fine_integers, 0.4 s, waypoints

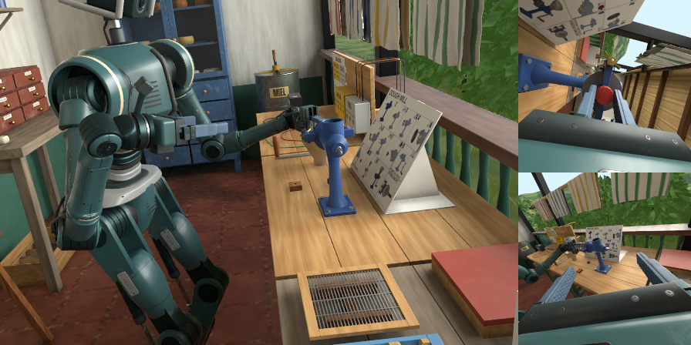R 379 -324 357, 60 79 -14, 80 -60 1, 110. L 542 195 199, 60 -80 0, 0 -1 100, 30. Base. Camera 739 -1169 560, -28 90 -33, 96 25 -11
37943,-32370,35659,-18010,-9040,-15669,11000,54236,19514,19897,15169,4961,5048,3022,0,0,0

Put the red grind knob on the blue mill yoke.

37964,-32380,35644,-18010,-9038,-15668,11000,54262,19451,19834,15184,4993,5003,4022,0,-2,-1
